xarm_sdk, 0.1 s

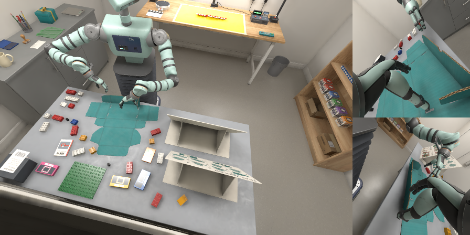R 375 -156 896, 1 0 -100, 37 93 1, 58, tips 13 4 105, 18 74 106, 3 75 105. L 500 59 886, 0 -2 -100, -22 98 -1, 81, tips 13 10 103, 18 -90 104, 4 -90 106. Base. Camera 1166 348 1741, -57 3 -82, -5 100 7
right.set_servo_cartesian([375.3, -155.8, 896.1, 179.6, 0.3, 158.4])
right.set_gripper_position(608)
right.move_thumb(12.7, 4.3, 104.7)
right.move_index(17.7, 74.1, 105.5)
right.move_middle(3.5, 74.9, 105.4)
left.set_servo_cartesian([500.0, 59.1, 885.8, -179.1, -0.3, -167.4])
left.set_gripper_position(850)
left.move_thumb(12.9, 10.4, 103.3)
left.move_index(17.7, -89.6, 104.0)
left.move_middle(3.8, -89.8, 105.6)
base.move(0.0, 0.0, 0.0)

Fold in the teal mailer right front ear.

right.set_servo_cartesian([362.9, -166.8, 879.3, 179.8, 0.1, 155.5])
right.set_gripper_position(611)
right.move_thumb(12.8, 3.9, 104.6)
right.move_index(17.7, 74.3, 105.5)
right.move_middle(3.5, 74.7, 106.2)
left.set_servo_cartesian([509.2, 56.7, 862.0, -179.1, 0.2, -177.6])
left.move_thumb(13.0, 9.6, 103.4)
left.move_index(17.7, -88.8, 104.2)
left.move_middle(3.8, -89.3, 105.2)
base.move(0.0, 0.1, 0.0)
